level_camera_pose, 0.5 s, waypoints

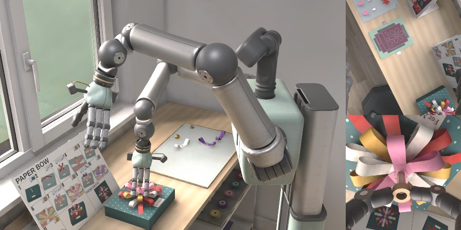R -136 1046 1486, -11 99 -4, 6 -4 -100, 17, tips 0 -20 129, 23 91 138, 0 14 130, -23 90 138. L -250 617 1121, -37 90 -23, -52 0 85, 126, tips 0 76 145, 23 -74 147, 0 -74 147, -23 -74 147. Base. Camera 1167, 0 45 89, 100 1 0
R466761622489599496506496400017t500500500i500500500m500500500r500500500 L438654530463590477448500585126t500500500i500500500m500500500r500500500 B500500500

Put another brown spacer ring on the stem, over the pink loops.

R466768622489599496506496400002t500502499m500497499
